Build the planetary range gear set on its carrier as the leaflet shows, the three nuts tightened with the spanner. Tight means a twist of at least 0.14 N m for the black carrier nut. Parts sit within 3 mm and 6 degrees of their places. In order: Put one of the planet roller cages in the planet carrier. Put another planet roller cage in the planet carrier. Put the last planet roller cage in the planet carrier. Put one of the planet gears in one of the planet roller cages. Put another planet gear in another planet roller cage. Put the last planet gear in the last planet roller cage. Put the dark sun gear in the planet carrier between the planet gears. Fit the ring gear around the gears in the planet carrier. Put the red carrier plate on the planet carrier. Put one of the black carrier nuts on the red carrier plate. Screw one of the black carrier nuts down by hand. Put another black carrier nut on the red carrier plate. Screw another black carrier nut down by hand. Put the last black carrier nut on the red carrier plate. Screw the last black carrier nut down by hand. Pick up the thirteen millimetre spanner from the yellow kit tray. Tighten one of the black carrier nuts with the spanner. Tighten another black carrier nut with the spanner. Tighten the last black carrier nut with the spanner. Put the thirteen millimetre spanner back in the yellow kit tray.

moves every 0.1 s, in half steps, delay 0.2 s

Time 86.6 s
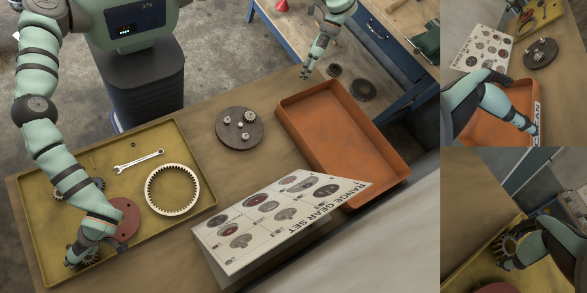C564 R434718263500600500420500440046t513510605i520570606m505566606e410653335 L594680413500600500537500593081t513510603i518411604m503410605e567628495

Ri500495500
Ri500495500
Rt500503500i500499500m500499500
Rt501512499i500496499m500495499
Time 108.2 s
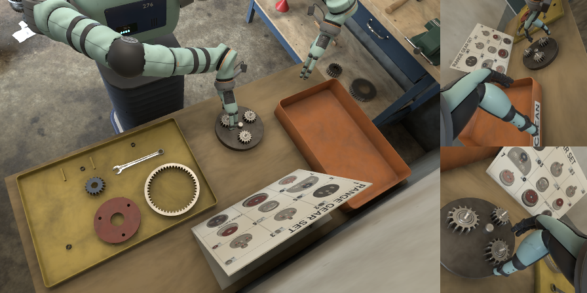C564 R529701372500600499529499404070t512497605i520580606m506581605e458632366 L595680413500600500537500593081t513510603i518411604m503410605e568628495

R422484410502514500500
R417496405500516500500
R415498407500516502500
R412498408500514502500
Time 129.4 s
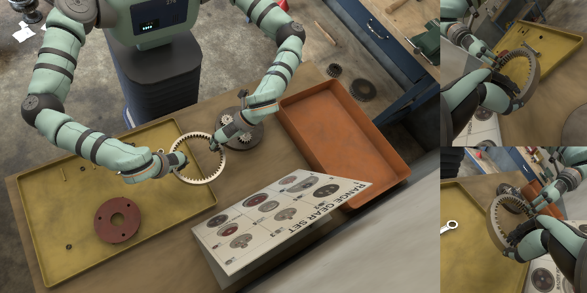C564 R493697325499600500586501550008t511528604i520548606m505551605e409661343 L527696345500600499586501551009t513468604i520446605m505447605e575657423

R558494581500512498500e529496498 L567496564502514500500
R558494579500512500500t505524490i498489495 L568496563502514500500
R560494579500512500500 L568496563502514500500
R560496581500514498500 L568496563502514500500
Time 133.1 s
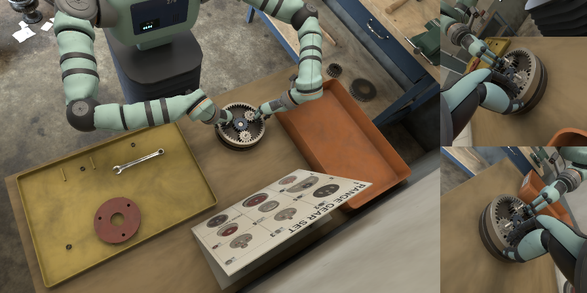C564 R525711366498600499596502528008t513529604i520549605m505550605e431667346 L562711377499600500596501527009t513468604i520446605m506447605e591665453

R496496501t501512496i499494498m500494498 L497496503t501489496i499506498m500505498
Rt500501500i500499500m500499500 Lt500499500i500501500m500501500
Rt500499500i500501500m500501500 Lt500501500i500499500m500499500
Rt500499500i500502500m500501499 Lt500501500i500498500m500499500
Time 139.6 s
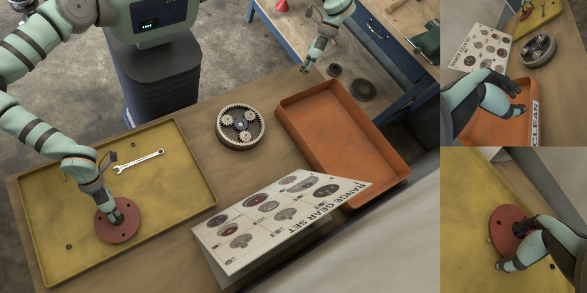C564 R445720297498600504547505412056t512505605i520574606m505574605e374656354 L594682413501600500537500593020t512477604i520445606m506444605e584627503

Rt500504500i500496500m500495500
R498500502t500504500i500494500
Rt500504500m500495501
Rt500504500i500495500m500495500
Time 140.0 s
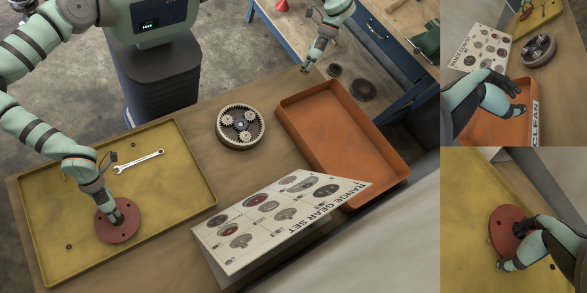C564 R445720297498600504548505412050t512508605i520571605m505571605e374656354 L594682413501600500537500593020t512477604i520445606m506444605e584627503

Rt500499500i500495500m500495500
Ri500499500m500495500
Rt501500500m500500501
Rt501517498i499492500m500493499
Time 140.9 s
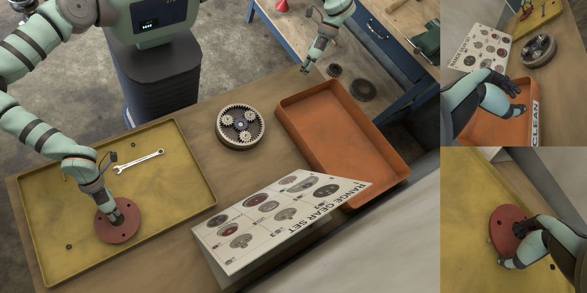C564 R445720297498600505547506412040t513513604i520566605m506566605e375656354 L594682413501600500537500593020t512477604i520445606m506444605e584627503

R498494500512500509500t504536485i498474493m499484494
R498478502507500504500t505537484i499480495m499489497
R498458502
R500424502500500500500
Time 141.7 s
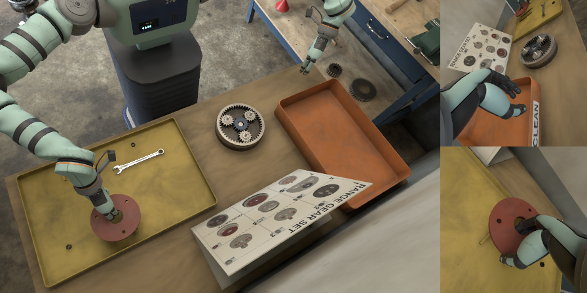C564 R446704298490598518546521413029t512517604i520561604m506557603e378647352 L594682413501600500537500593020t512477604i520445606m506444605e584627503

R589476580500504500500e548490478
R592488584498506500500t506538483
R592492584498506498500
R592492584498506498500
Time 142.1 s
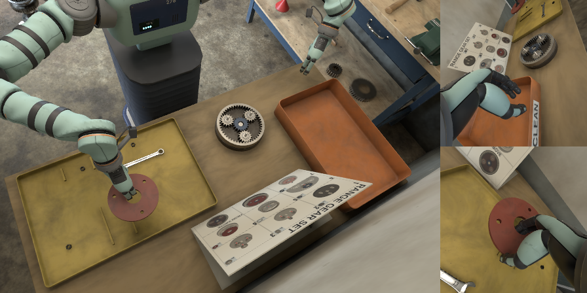C564 R463696313490597520542523412029t511517604i520560604m507557603e388644348 L594682413501600500537500593020t512477604i520445606m506444605e584627503

R590492584498506498500
R590494584498504498500
R590494584498504498500
R590494584498506498500
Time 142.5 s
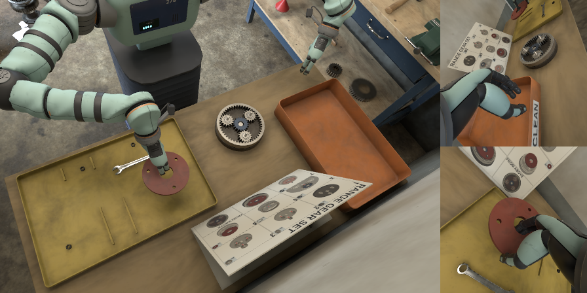C564 R483696331491597521538523410029t512517604i520560604m507557603e405643343 L594682413501600500537500593020t512477604i520445606m506444605e584627503

R588494583498506500500
R588494583496506499500
R588494583497506497500t507538483
R588496581499506496500
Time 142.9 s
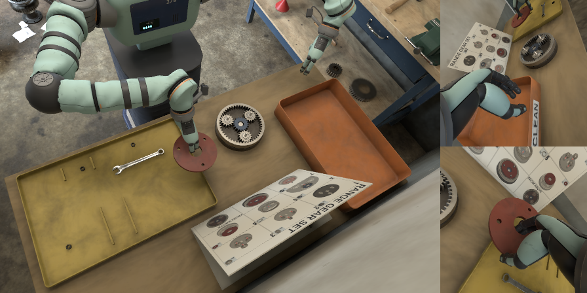C564 R504697350491597521534523409029t512517604i520561604m507557603e430640344 L594682413501600500537500593020t512477604i520445606m506444605e584627503

R586496581498506498500
R584496581498504498500e603502550
R583496578497504495500
R571498567497504495500
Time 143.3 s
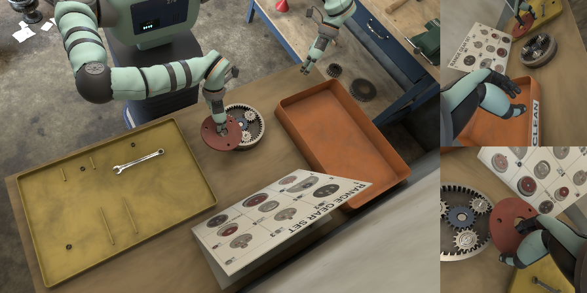C564 R524697368492597521529523407029t513517604i520561604m507557603e454638353 L595682413501600500537500593020t512477604i520445606m506444605e584627503

R554502553498504498500
R530510531
R510516510
R500510500
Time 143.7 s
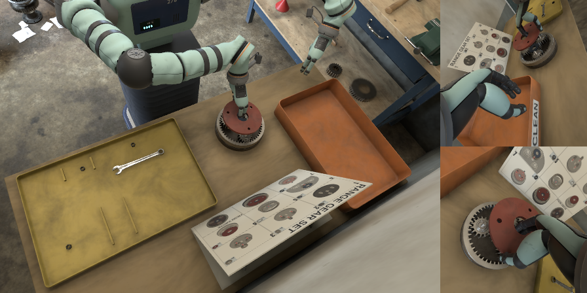C564 R539699382492597522527523406029t513517604i520561604m507557603e468639364 L595682413501600500537500593020t512477604i520445606m506444605e584627503

hold
R496492499
R496490501497500497500
hold
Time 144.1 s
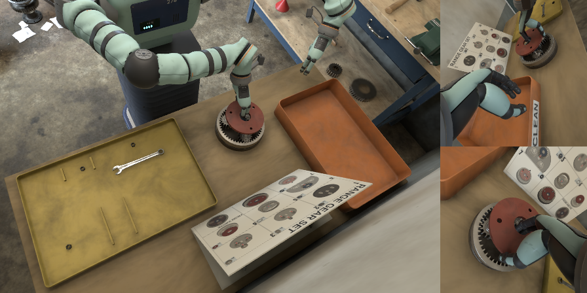C564 R540702382493597522527523406029t513517604i520561604m507557603e468641364 L594682413501600500537500593020t512477604i520445606m506444605e584627503

hold
hold
R498494500496500499500m498489497
R498496502497502497500
R495500503499506494500
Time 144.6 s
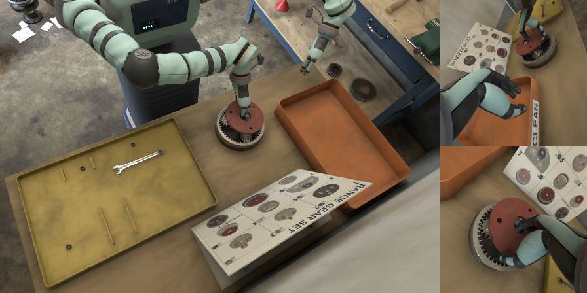C564 R540702382493597521527522406029t513517604i520561604m506557603e468641364 L595682413501600500537500593020t512477604i520445606m506444605e584627503

R496504501500508490500
R496506501501508488500
R496506501500508490500
R496504501500506492500
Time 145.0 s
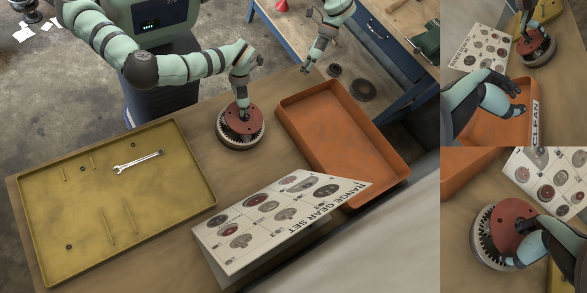C564 R540704382499597522524522405029t513517604i520561604m506557604e467643362 L595682413501600500537500593020t512477604i520445606m506444605e584627503

R498500502499504494500
R498496502498502498500
hold
hold
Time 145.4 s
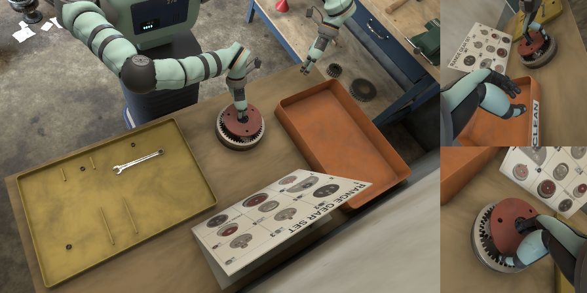C564 R540707382505597524521523405029t514517604i520561604m506557604e466644362 L594682413501600500537500593020t512477604i520445606m506444605e584627503

hold
hold
R494490501
hold
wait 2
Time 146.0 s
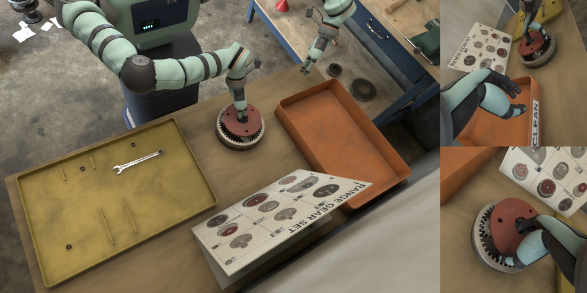C564 R539706382505597524521523405029t514517604i520561604m506557604e466644362 L594682413501600500537500593020t512477604i520445606m506444605e584627503

R498498502498498502500
R498502500500494502500
R498504500
R498506500
R498502502496500499500t504538482m499490497
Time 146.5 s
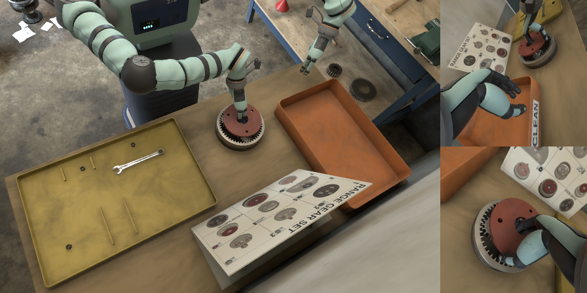C564 R540708382503597525523524406029t514517604i520561604m506557604e466645361 L595682413501600500537500593020t512477604i520445606m506444605e584627503

hold
hold
R496496501500500500500t502530490i499485497m499492498
Rt501511498i500495499m499497499
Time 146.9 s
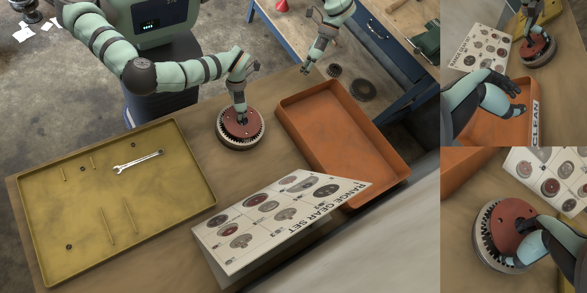C564 R540709382502597524523523405029t513517604i520561604m506557604e467646362 L595682413501600500537500593020t512477604i520445606m506444605e584627503

Rt501500500i500501500m500500499
Rt501499500i500501500m500501500
Rt501500500i500502501m500501500
Rt500498499i500503500m500502500
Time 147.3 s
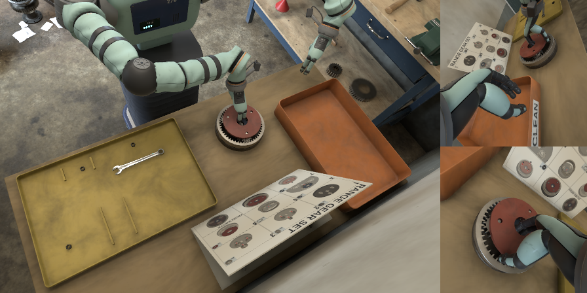C564 R540710382502597525523524406032t513515604i520561604m506558604e466646362 L594682413501600500537500593020t512477604i520445606m506444605e584627503

Rt500494499i500507501m500506500
Rt499489500i500516501m499513501
Rt499491501i500519501m499516501
Rt499496501i501520500m499516501
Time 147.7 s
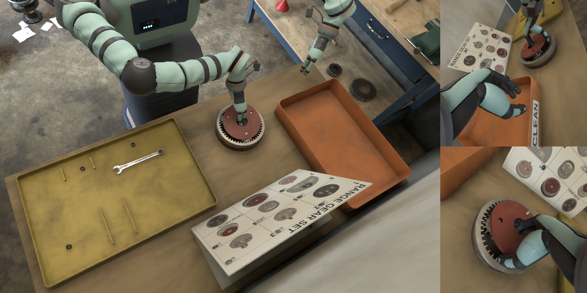C564 R540709382502597525523524406039t514511604i519564604m506562604e466646362 L594682413501600500537500593020t512477604i520445606m506444605e584627503

Ri501518498m499513500
Rt500501500i501514498
Ri500505499
Ri500492501
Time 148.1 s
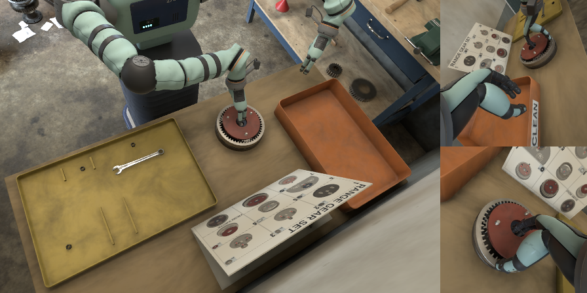C564 R540708382503597524523523405061t512505605i520584604m505574604e467646362 L594682413501600500537500593020t512477604i520445606m506444605e585628503

Ri500488501m500507502
Ri500490501
Ri500492501
hold
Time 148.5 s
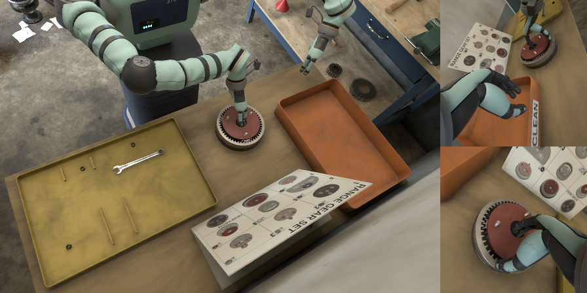C564 R540708382503597524523522405058t513506604i520579605m505574604e467645362 L594682413501600500537500593020t512477604i520445606m506444605e584627503

R498502502m500507502
R498492502500500500500
R496478501496500501500m500506502
R498468502485500501500
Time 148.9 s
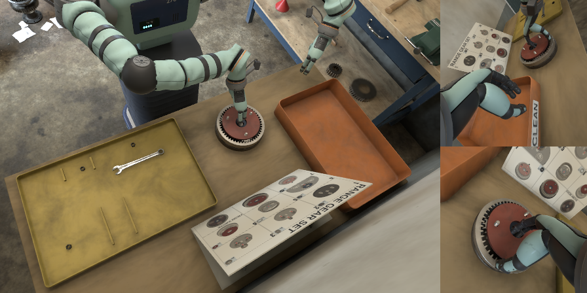C564 R540708382502597523523522405056t513506604i520573606m505575605e467645362 L594682413501600500537500593020t512477604i520445606m506444605e584628503

R497464505477498501500m500494499
R496468507475498503500m500493499
R497472505479500503500m500494499e517480522
R498478502485500503500
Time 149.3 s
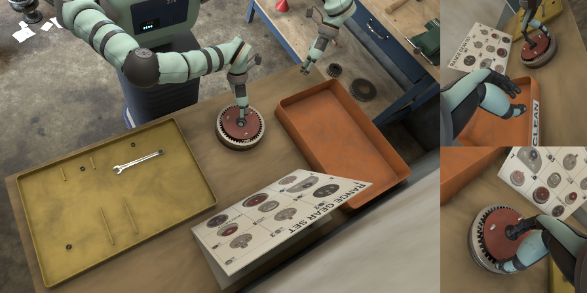C564 R540702382501599511524510403056t513506604i520573606m505577606e470637366 L594682413501600500537500593020t512477604i520445606m506444605e584627503

R498486500490500500500
R498492500494500499500
hold
hold
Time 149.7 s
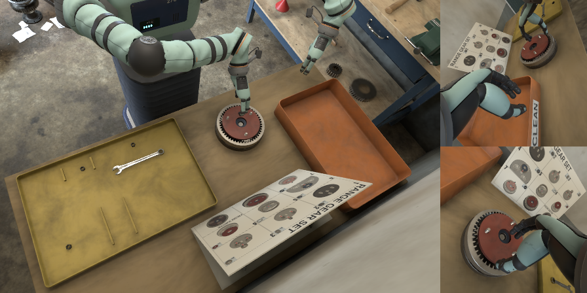C564 R540699382500600500524500403054t513506604i520573606m505573605e471635368 L594682413501600500537500593020t512477604i520445606m506444605e584627503

Ri500501500m500499500
Rt500496500i498505500m500489497
Rt500490500i496511500m499472483
Rt500486499i494514498m500467467
Rt500488499i495511498m500477466
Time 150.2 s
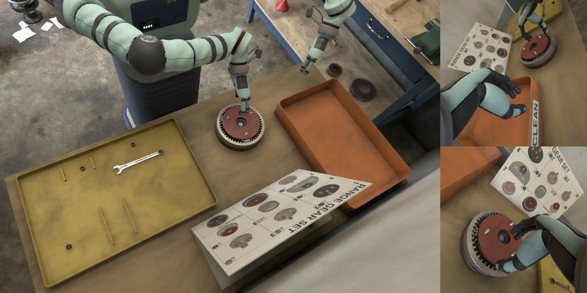C564 R540699382500600500524500403054t512502605i518578606m505559600e471635368 L594682413501600500537500593020t512477604i520445606m506444605e584627503

Rm501491478
hold
Rm500499495
Rm500500496
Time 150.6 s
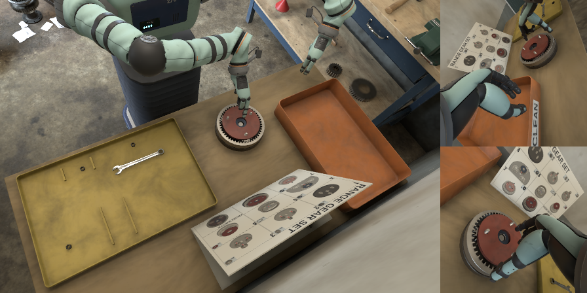C564 R540699382500600500524500403060t512490603i513589604m505537567e471635368 L594682413501600500537500593020t512477604i520445606m506444605e584627503

Rt500502501i499497501
R493490496500496500500t500508500i499490499
R484478488500488502500t501511497i500487495
R467478472500474500500t500511493i500489491
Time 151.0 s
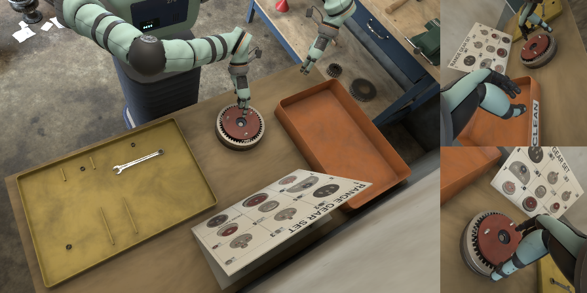C564 R539698382500600500525500403056t512492604i512585605m505537563e471635368 L595682413501600500537500593020t512477604i520445606m506444605e584627503

R449488454500458500500t501508494i501490488
R438496441500446500500t501503494i501490492
R432498437500444500500t495496492i501489496
R432498437500444500500i501490499
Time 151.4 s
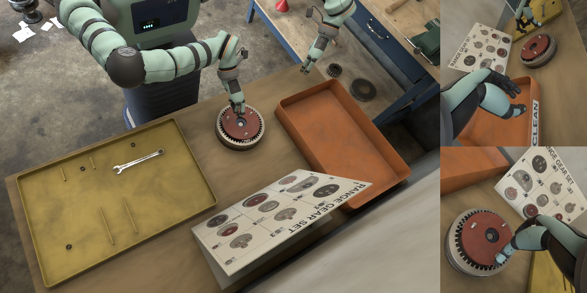C564 R530696373500600500552500415030t515510606i513568593m505537563e454638354 L594682413501600500537500593020t512477604i520445606m506444605e584627503

R433498442502442500500t498499488i500495499
R430498447502442502500t499507492i500496499
R427498451500442502500t500511495i500498500
R423500458500442500500t501511498
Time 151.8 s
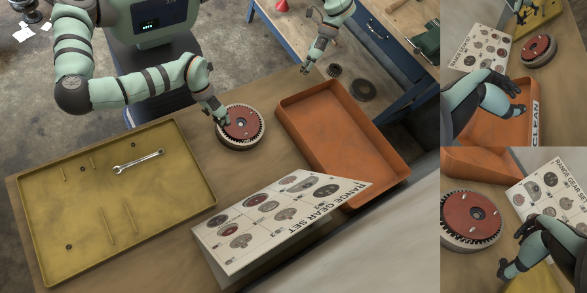C564 R515696359500600500584500445026t513509593i514560591m505537563e426646343 L594682413501600500537500593020t512477604i520445606m506444605e584627503

R420500465500442500500t501505499
R414500472502442500500
R410500480502442500500t500501500
R408500489502442500500t500499500i500499500
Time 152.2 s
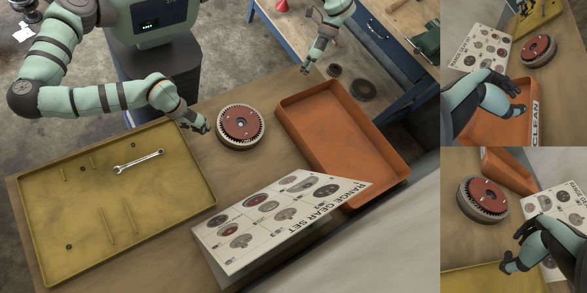C564 R498696351500600499599500487016t514518590i514558592m505537563e401649343 L594682413501600500537500593020t512477604i520445606m506444605e584627503

R404500497502442502500t500504499i501494498m500500498
R402500500503442503500t500502500i500499500m500500499
R401502504503442503500t501505499i501497499
R403506505503442503500t500500501i499503501m500500501
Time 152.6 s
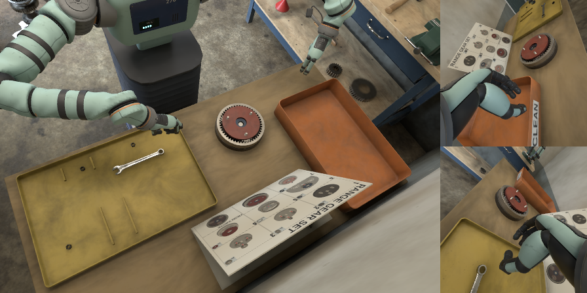C564 R477697349500600499595500530013t514521590i515555591m505536561e383649349 L594682413501600500537500593020t512477604i520445606m506444605e584627503

R403512505504442501500
R421528505502454500500
R448548505502468502500i500501500
R471552502502482502500
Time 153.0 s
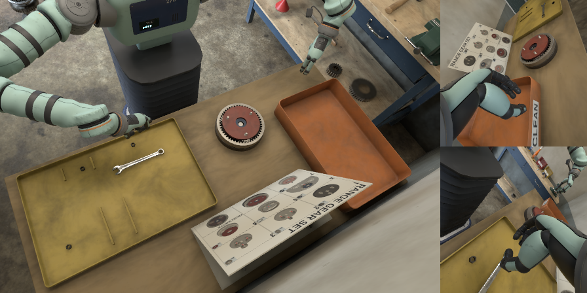C564 R457700350501600499576500565013t514521591i514558592m505536562e372650356 L594682413501600500537500593020t512477604i520445606m506444605e584627503

R489540502502494502500
R497522503
R500508502
hold
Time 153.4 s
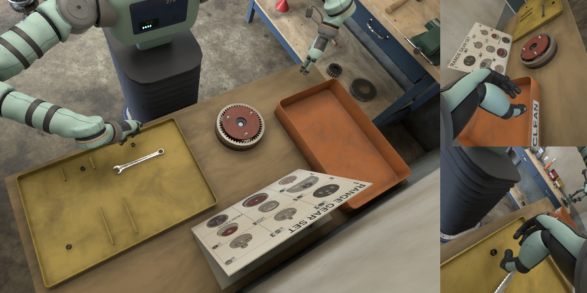C564 R453710350500600500570500571014t514521591i514558591m505536562e371654356 L594682413501600500537500593020t512477604i520445606m506444605e584627503

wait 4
R500498502
hold
hold
R500500502
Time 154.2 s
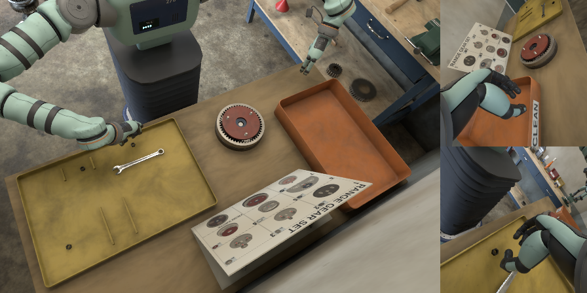C564 R453710350500600500571500571014t514521591i514558591m505536562e372654356 L594682413501600500537500593020t512477604i520445606m506444605e584627503

R500518500
R500538498
R498548500
R498550502
R498540502
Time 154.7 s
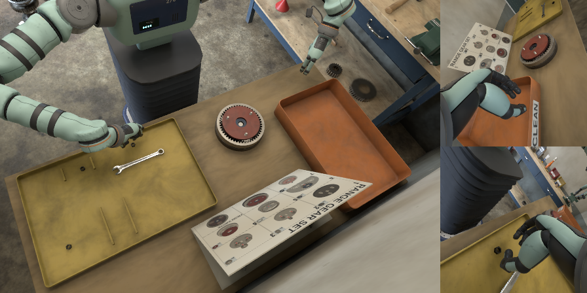C564 R454716350500600500571500571014t514521591i514558591m505536562e373658355 L594682413501600500537500593020t512477604i520445606m506444605e584627503

R500526502
hold
R498502502
Rt501500500
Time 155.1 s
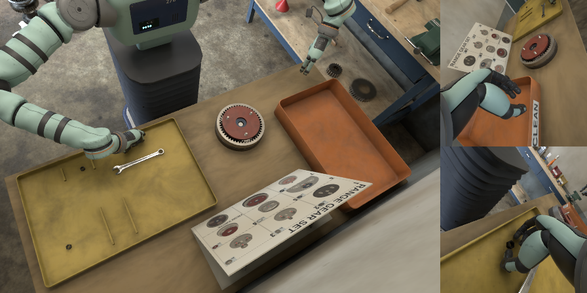C564 R454724350500600500571500571013t514521590i514558591m505536562e373662355 L594682413501600500537500593020t512477604i520445606m506444605e584627503

hold
Rt501503500i500498501
Rt500505500i500496501
hold
Rt500503500i500496501
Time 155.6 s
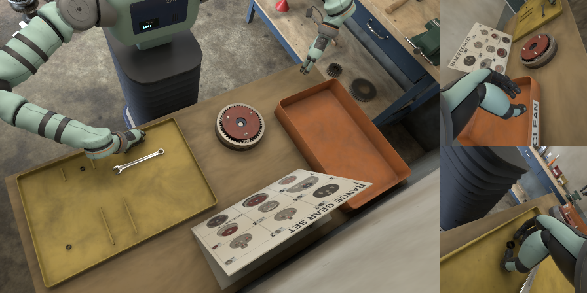C564 R454724350500600500571500571010t514523590i514556591m505536562e373662355 L594682413501600500537500593020t512477604i520445606m506444605e584627503

Ri500496501
Rt500502500i500496501
Ri500496501
Rt500502500i500496501
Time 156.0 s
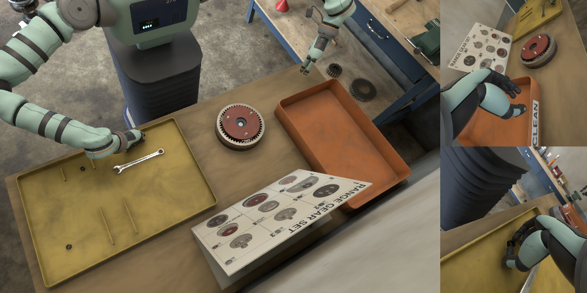C564 R454724350500600500571500571005t514526590i515551591m505536562e373662355 L594682413501600500537500593020t512477604i520445606m506444605e584627503

Rt500499500i500500501
Rt501500499i500500499m500500498
Rt501502499i500498499m500500497
R496490499i500498500
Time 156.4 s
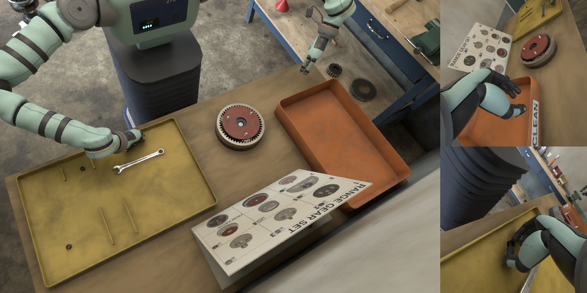C564 R454724350500600500571500571004t514526590i515550591m505536562e373662355 L594682413501600500537500593020t512477604i520445606m506444605e584627503

R496476501m500500498
R498458502
R500440502
R502412502
